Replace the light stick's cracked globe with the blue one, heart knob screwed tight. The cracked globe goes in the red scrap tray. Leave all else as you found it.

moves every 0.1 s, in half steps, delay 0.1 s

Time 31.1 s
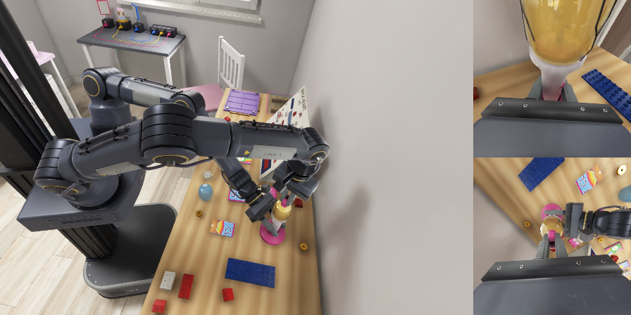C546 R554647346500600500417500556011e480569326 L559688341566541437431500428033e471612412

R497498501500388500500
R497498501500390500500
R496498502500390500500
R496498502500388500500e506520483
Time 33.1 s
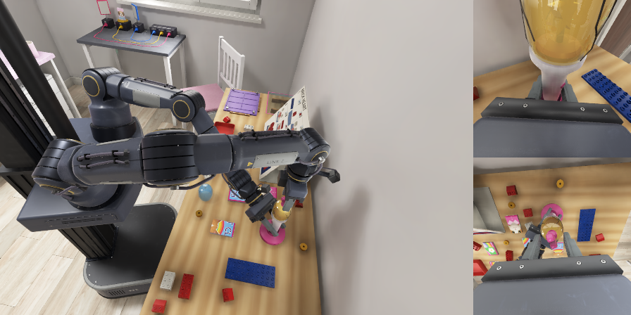C546 R554647346500600500477500403046e482575318 L559688341566541437431500428033e471612412

R498498503498608499500e502496511
R497496501498608499500
R497496501500612500500
R496498502500612500500
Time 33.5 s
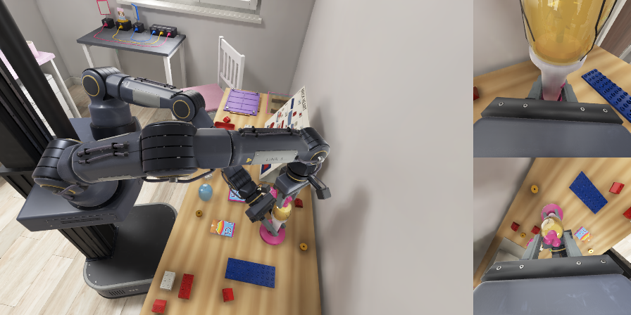C546 R554647346500600500413500451046e481573321 L559688341566541437431500428033e471612412

R497498501500610500500
R497498501500610500500
R497498501500608500500
R498498503500608500500
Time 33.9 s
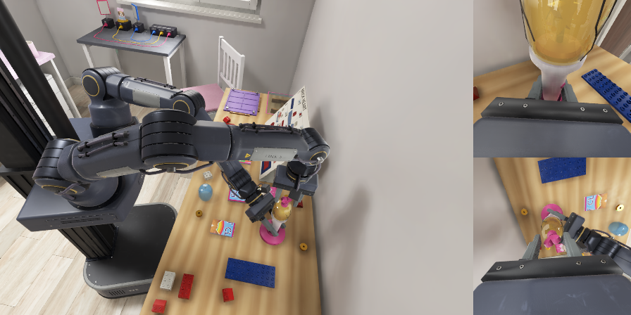C546 R554647346500600500405500532046e480570324 L559688341566541437431500428033e471612412

R499498502500612500500
R499496502500612500500
R497498501500610500500
R496498502500612500500
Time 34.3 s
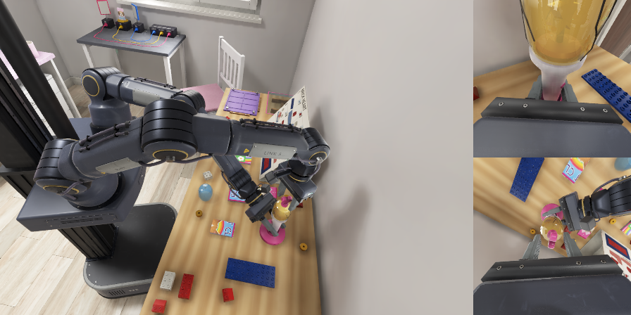C546 R554647346500600500461500592046e480568328 L559688341566541437431500428033e471612412

R497498501500612500500
R497496501500610500500e502500516
R497498501500610500500
R496498502500610500500
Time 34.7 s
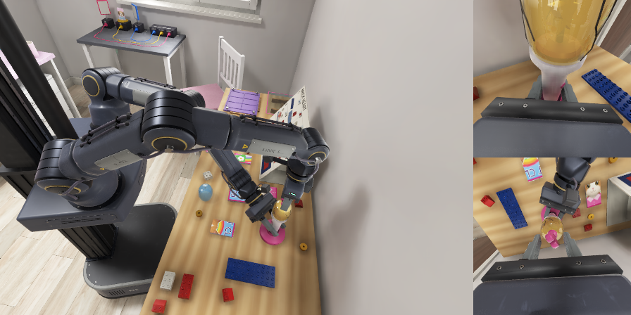C546 R554647346500600500543500590046e479567332 L559688341566541437431500428033e471612412

R496498502500610500500
R496498502499612502500
R497498501500610500500
R499498502500610500500
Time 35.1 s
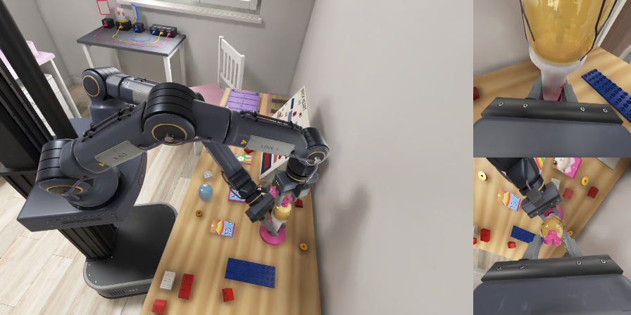C546 R554647346500600500596500530046e479566336 L559688341566541437431500428033e471612412

R497498501500612500500
R498498503498610499500
R496498502498610499500
R497498501500610500500e503504514
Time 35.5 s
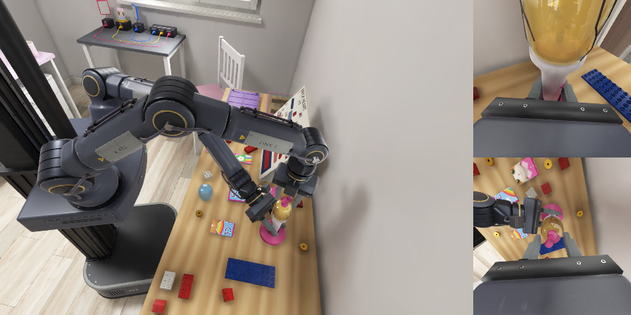C546 R554647346500600500586500449046e479565341 L559688341566541437431500428033e471612412

R497498501500612500500
R498498499500604500500
R498498503500562500500
hold
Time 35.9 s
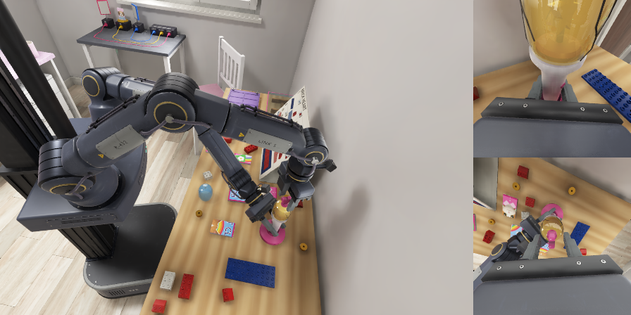C546 R554647346500600500525500403046e479565345 L559688341566541437431500428033e471612412

R497498501
R497498501500500500460
R497498501500500500460
R497498501498500499460
hold
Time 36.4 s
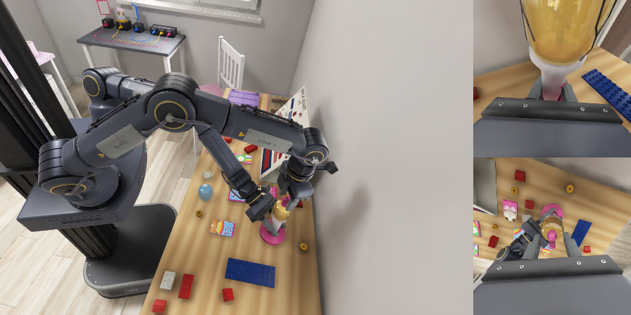C546 R554647346500600500522500402046e479565345 L559688341566541437431500428033e471612412

R496498502500500500461
hold
R499498502
hold
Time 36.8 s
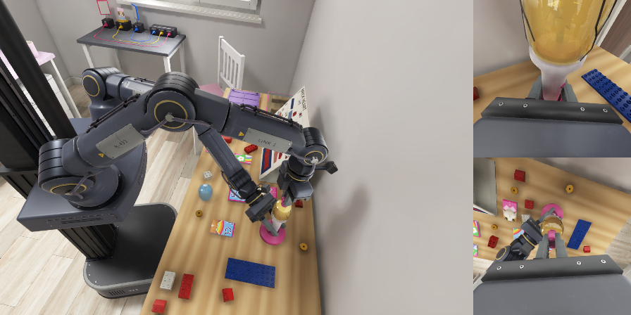C546 R554647346500600500522500402011e479565346 L559688341566541437431500428033e471612412

R497498501500492500500
R497498501500454500500
R497498501500412500500
R497498501500392500500
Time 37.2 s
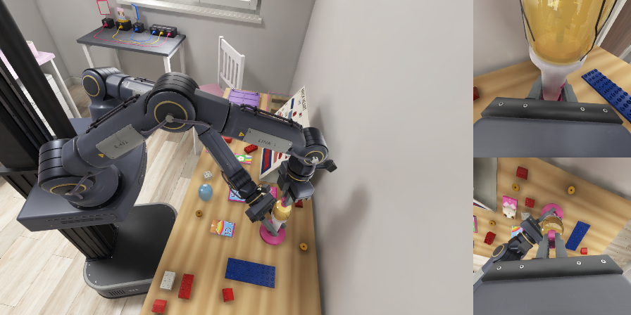C546 R554647346500600500536500407011e479565345 L559688341566541437431500428033e471612412

R497498501500390500500
R497498501500390500500
R497498501500388500500
R497498501500390500500
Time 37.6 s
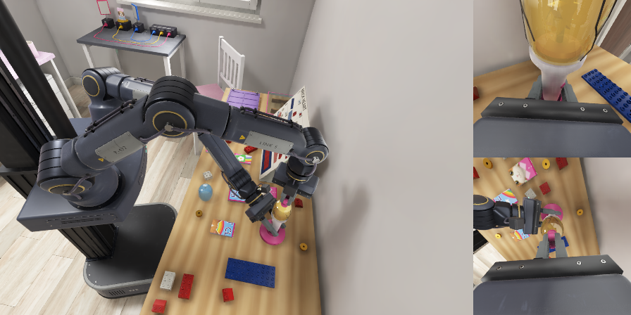C546 R554647346500600500596500473011e479565339 L559688341566541437431500428033e471612412

R496498502500390500500
R496498502500390500500
R496498502500388500500
R496498502500388500500
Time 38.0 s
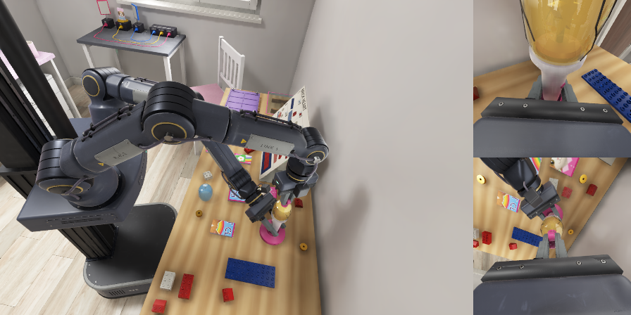C546 R554647346500600500590500544011e479565336 L559688341566541437431500428033e471612412

R496498502500388500500
R497498501499390502500
R497498501499388502500
R496498502500388500500
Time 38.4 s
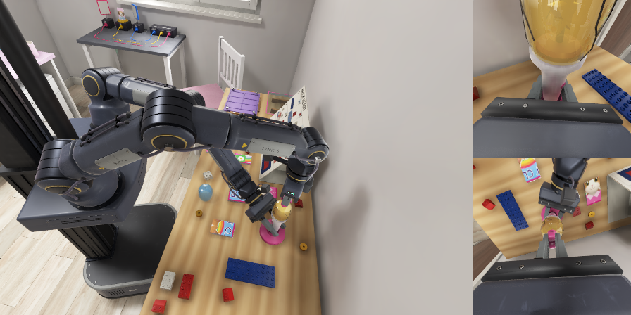C546 R554647346500600500528500596011e479567332 L559688341566541437431500428033e471612412

R496498502500390500500
R497498501500390500500e507516478
R497498501500390500500
R497498501500390500500
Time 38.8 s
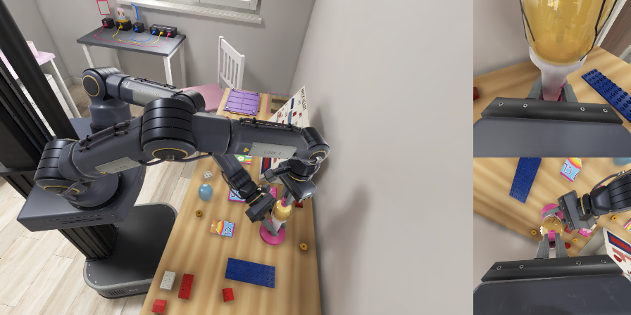C546 R554647346500600500446500584011e480568327 L559688341566541437431500428033e471612412

R496498502500390500500
R496498502500390500500
R497498501500390500500
R497498501500390500500
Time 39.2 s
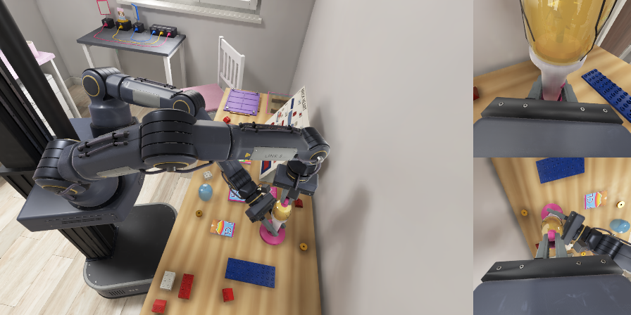C546 R554647346500600500400500506011e481571323 L559688341566541437431500428033e471612412

R497498501500390500500
R497498501500390500500
R497498501500390500500
R497498501500390500500
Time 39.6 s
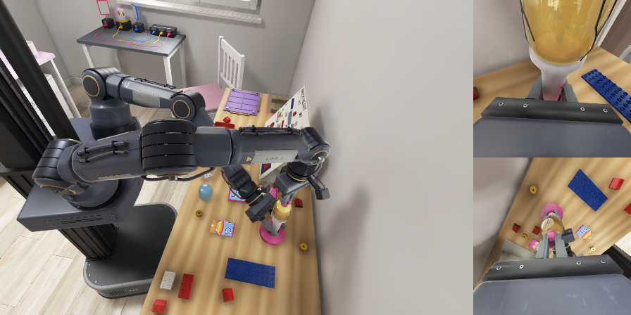C546 R554647346500600500422500438011e481573321 L559688341566541437431500428033e471612412

R497498501500390500500e507520485
R497498501500388500500
R497498501500396500535
R496498502500438500500
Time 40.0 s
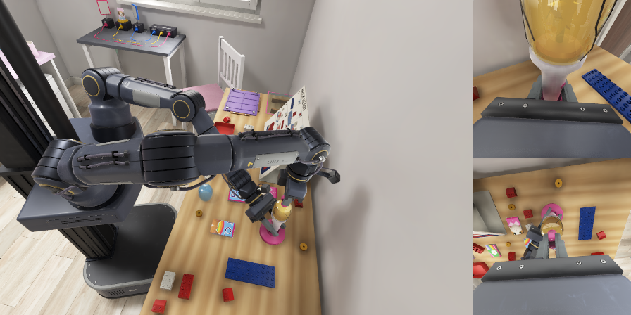C546 R554647346500600500494500400011e482576318 L559688341566541437431500428033e471612412

R498498503500478500500
hold
hold
R497498501
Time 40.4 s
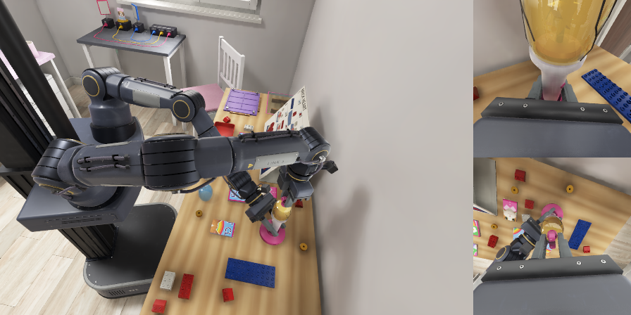C546 R554647346500600500522500402036e482576317 L559688341566541437431500428033e471612412

hold
hold
hold
hold
R496498502500544500500
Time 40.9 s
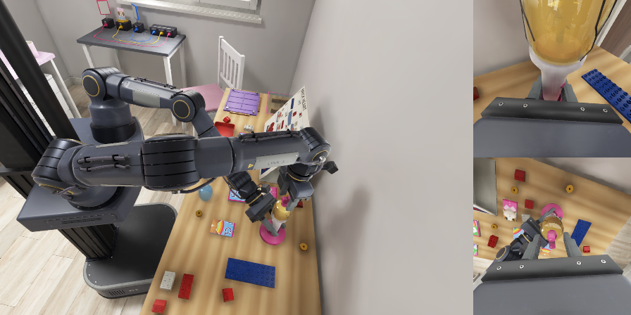C546 R554647346500600500522500402046e482576317 L559688341566541437431500428033e471612412

R496498502500588500500
R499498502498602499500
R499498502498602499500
R496498502500604500500
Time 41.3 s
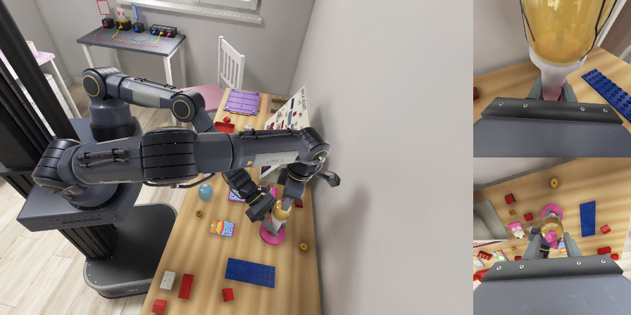C546 R554647346500600500462500408046e481575319 L559688341566541437431500428033e471612412

R497498501500604500500
R497498501500602500500
R497498501500604500500e501498510
R496498502500602500500
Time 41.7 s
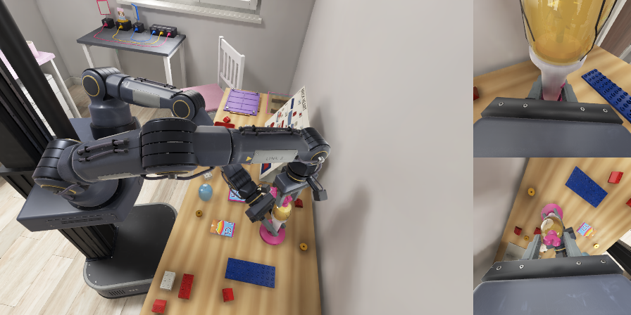C546 R554647346500600500408500462046e481572322 L559688341566541437431500428033e471612412

R498498503498604499500
R498496503498604499500
R497498501500604500500
R497498501500604500500
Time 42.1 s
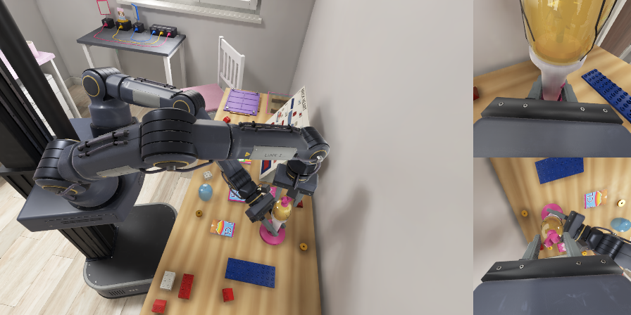C546 R554647346500600500408500538046e480570324 L559688341566541437431500428033e471612412

R497498501500604500500
R497496501500604500500
R497498501500598500500
R498498503500560500500
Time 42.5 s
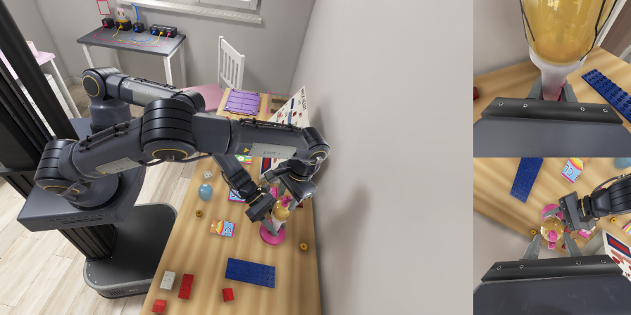C546 R554647346500600500462500592046e480568328 L559688341566541437431500428033e471612412

R497498501500520500500
R497498501
R497498501500500500460
R496498502500498500460
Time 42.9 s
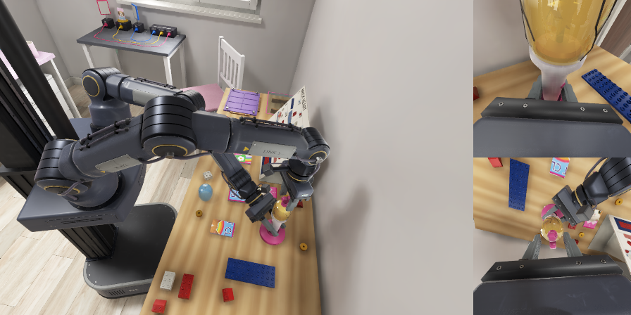C546 R554647346500600500479500598046e480568329 L559688341566541437431500428033e471612412

R496498502500498500460
R499498502500500500460
R499498502500500500471
hold
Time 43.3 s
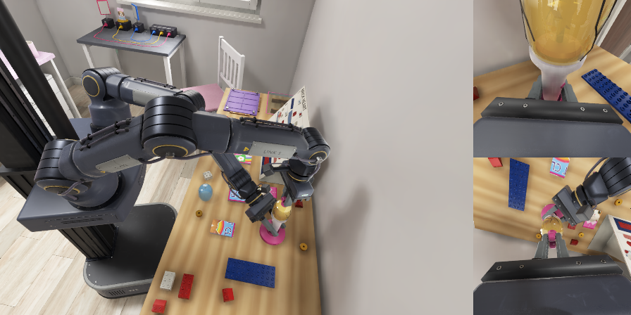C546 R554647346500600500478500598011e480568329 L559688341566541437431500428033e471612412

R497498501498494499500
R497496501500462500500
R497496501500426500500
R497496501500410500500e505512482
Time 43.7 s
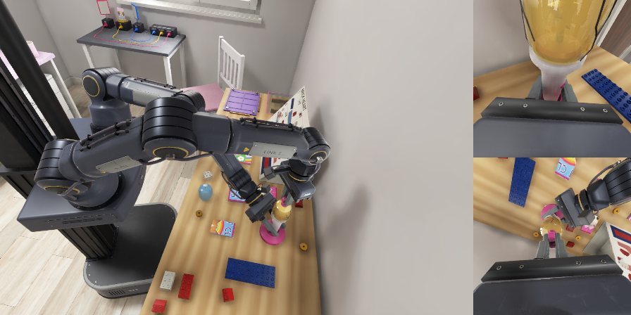C546 R554647346500600500459500591011e480568329 L559688341566541437431500428033e471612412

R497496501500406500500
R497494501500408500500
R496494502500408500500
R496494502500406500500
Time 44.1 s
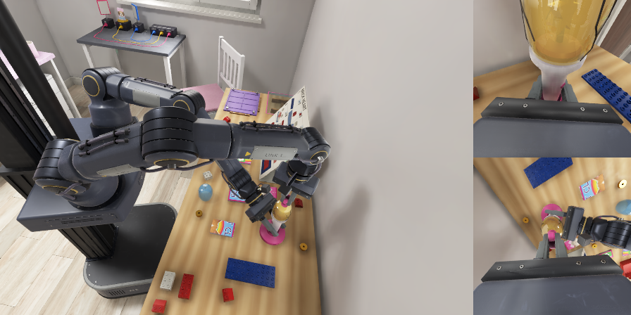C546 R554647346500600500410500543011e480570325 L559688341566541437431500428033e471612412

R496492502500406500500
R497492501500406500500
R496492502500414500500
R496492502500448500500
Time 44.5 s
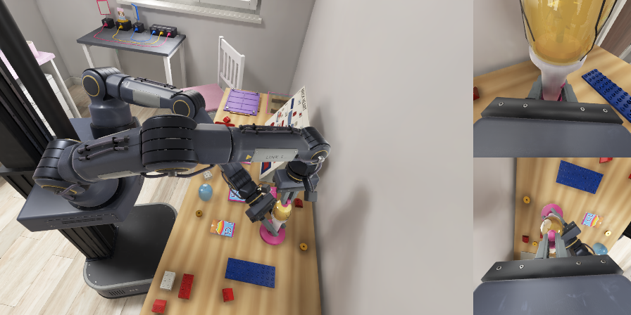C546 R554646346500600500404500473011e481571323 L559688341566541437431500428033e471612412

R497498501500482500500
hold
hold
R496478502
